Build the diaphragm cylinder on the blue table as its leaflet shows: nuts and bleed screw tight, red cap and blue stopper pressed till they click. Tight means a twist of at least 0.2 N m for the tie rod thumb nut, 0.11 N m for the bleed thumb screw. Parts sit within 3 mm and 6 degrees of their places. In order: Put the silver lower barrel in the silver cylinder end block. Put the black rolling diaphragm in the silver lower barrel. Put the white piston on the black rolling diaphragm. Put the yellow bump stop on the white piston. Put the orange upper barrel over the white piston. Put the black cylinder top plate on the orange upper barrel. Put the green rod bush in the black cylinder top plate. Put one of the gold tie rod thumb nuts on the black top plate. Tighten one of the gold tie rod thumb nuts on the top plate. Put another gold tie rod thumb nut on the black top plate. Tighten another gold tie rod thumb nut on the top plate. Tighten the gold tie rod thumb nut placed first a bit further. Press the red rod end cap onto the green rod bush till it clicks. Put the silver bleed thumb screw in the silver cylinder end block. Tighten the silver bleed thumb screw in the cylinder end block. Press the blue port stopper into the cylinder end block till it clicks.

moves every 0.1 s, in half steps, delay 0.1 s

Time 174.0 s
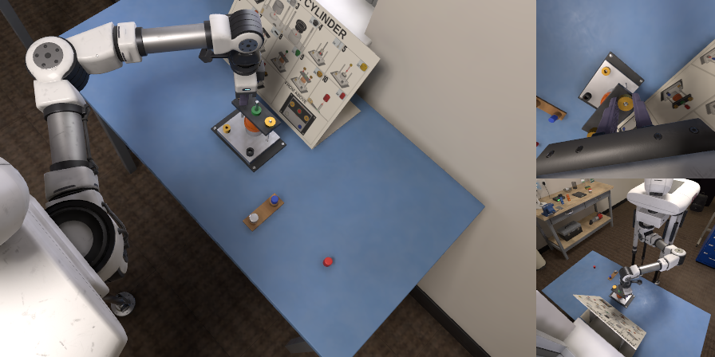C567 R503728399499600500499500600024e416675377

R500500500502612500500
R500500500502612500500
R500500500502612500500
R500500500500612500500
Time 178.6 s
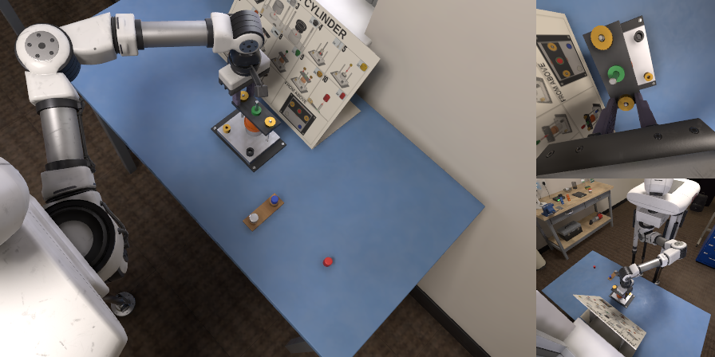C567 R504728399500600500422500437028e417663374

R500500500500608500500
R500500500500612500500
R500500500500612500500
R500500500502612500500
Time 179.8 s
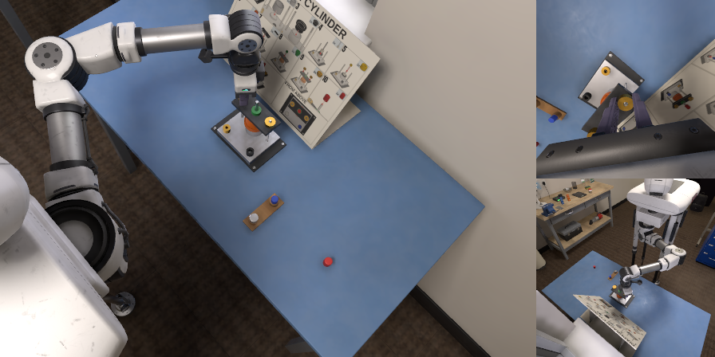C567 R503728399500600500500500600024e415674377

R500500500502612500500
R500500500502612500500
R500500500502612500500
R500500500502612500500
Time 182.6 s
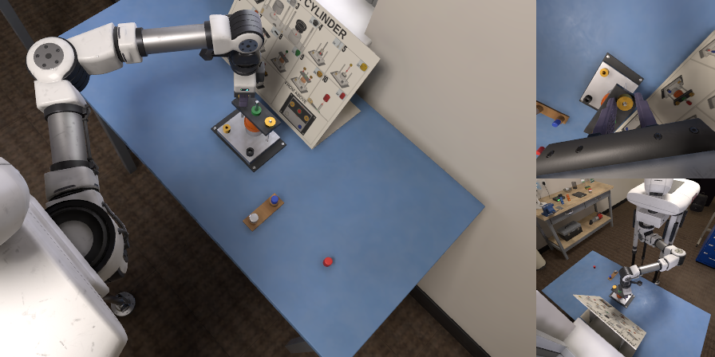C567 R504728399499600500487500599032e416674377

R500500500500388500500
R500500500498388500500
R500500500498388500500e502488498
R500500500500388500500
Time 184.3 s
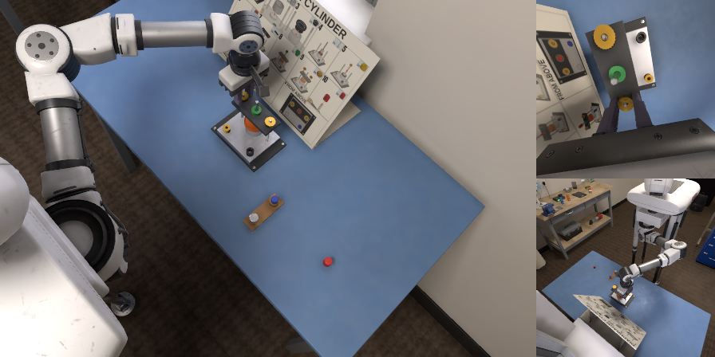C567 R504728399500600500423500436024e416663374

R500498502500610500500
R500498502502612500500
R500498502502612500500
R500498502502612500500
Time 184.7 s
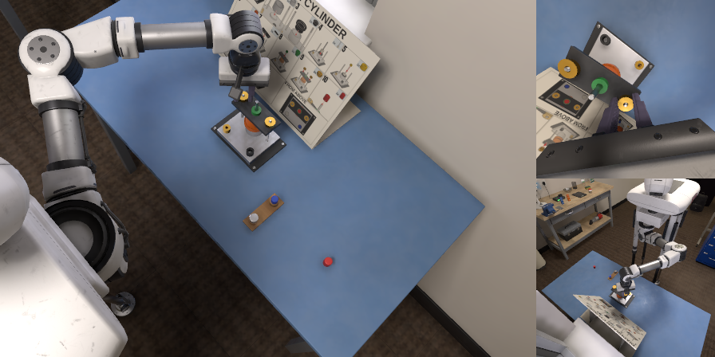C567 R503728398500600500400500507024e416667375

R500498502502612500500
R502498502502612500500e500526506
R502498502502612500500
R502498502502612500500
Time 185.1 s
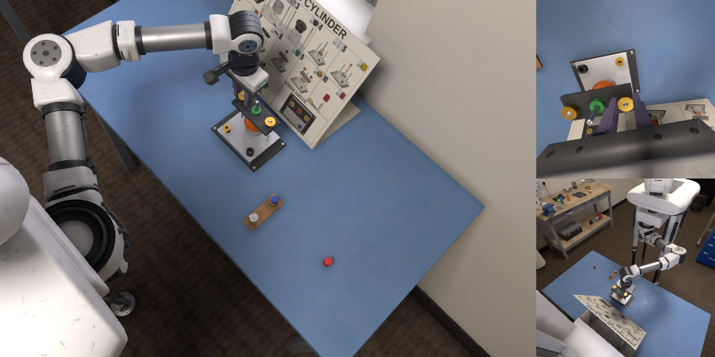C567 R503728398500600500436500576024e416672376

R502498502502612500500
R502498502502612500500
R502498502502612498500
R502498502502612498500
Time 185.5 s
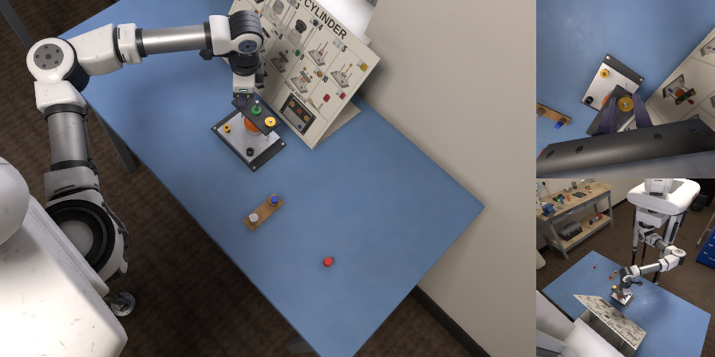C567 R503728399499600500510500600024e416675377

R502498500502612500500
R502498500502612500500
R502498500502612500500
R500498500500612500500
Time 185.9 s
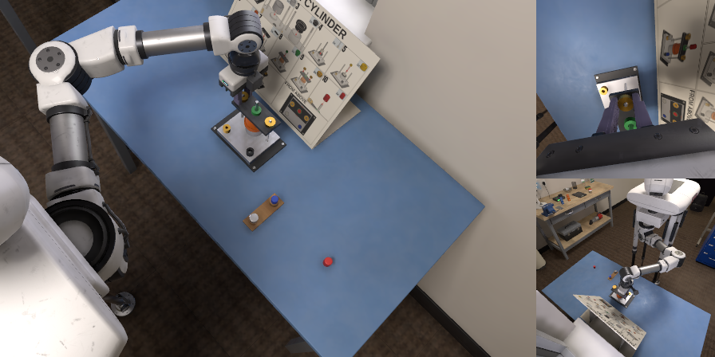C567 R503728399500600500578500563024e416678378

R500498500500612500500
R500498500502612500500
R500498500502612500500
R500498500502612500500
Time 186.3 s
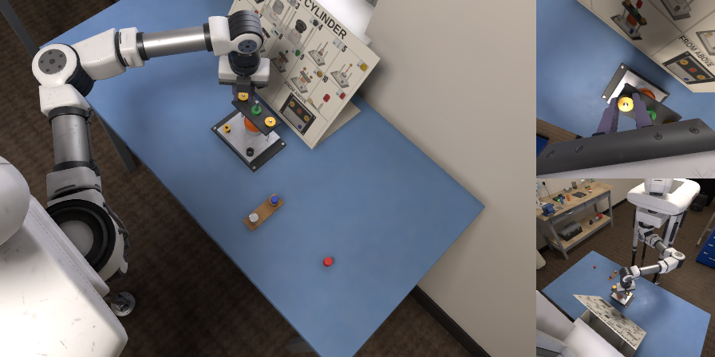C567 R504728399500600500599500488024e416680378

R500498500500612500500e502516502
R500498500500606500510
R498498500502574500508
R498498500502532500500
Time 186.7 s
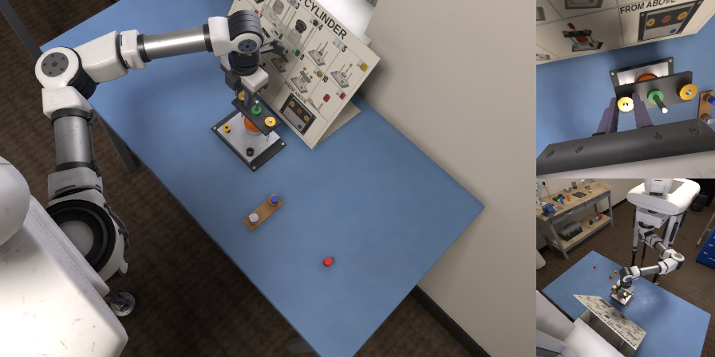C567 R504728399500600500564500423024e416683378

R498498500500472500500
R500498500498420500500
R500500500498394500500
R500502500500388500500
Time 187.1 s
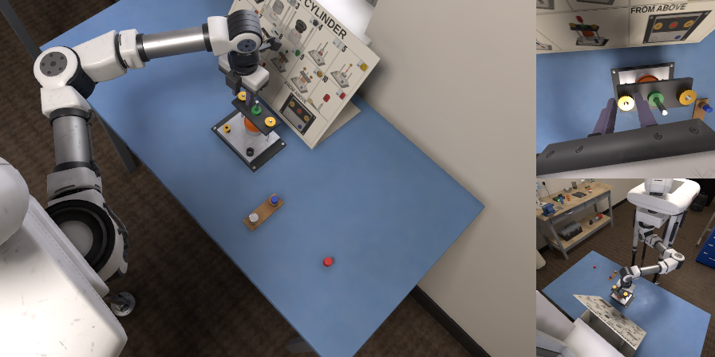C567 R504728399500600500583500444032e416683378

R500500500500388500500
R500500500498388500500
R500500500498388500500e502496500
R500500500500388500500
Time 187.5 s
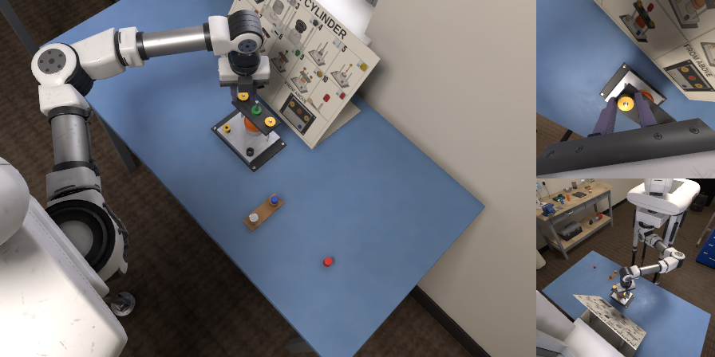C567 R504728399500600500598500520032e416680378

R500500500500388498500
R500500500500388498500
R500500500498388500500
R500500498498388500500
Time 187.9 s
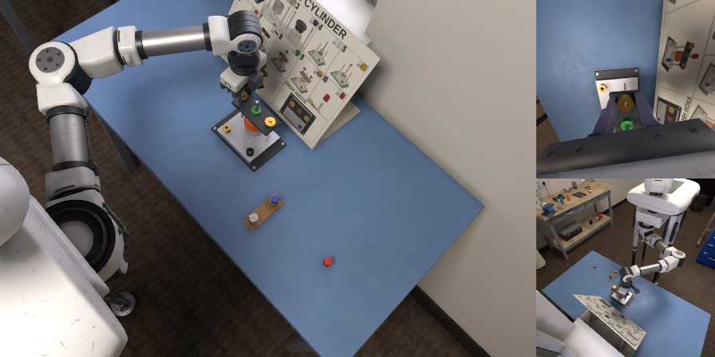C567 R503728399500600500554500584032e416678378

R500500500500388500500
R500500500500388500500
R502500500500388498500
R502500500500388498500
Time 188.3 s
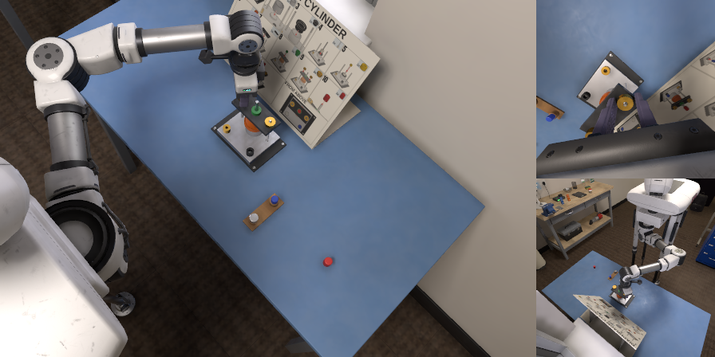C567 R504728399500600500477500597032e416675377

R500500500498390500500
R500500500498390500500
R500500500500388500500e502488498
R500500500500388500500
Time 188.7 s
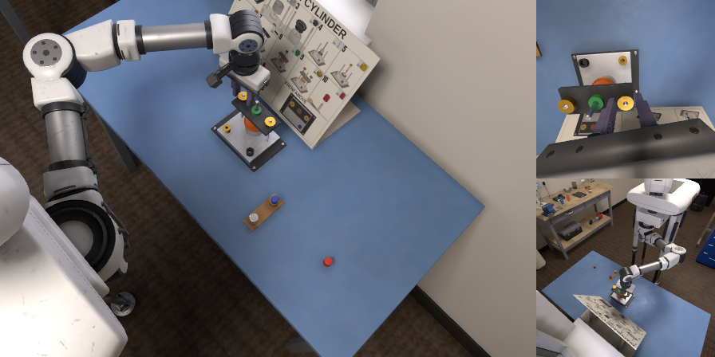C567 R504728399500600500415500552032e416671376

R500500498500388498500
R500500500500388500500
R500500500498388500500
R500500500498394500468
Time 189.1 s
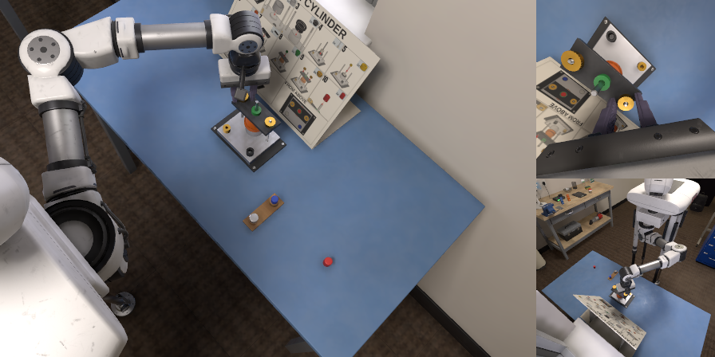C567 R504728399500600500403500475032e416667375

R500500500500424500500
hold
R500500500500530500500
R502500500500582500500
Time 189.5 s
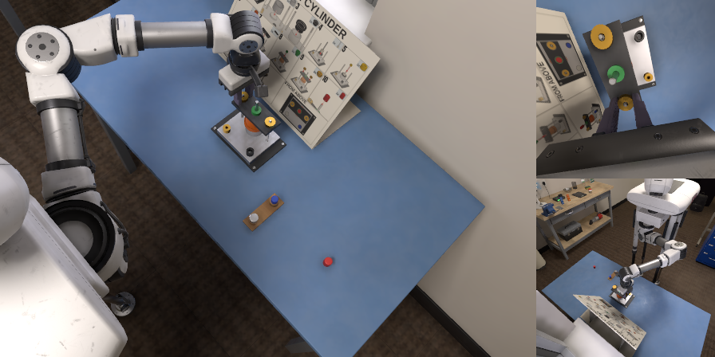C567 R503728399500600500422500438024e416664375

R500500500500610500500
R500500500500616500500
R500498500502616500500
R500498500502614500500
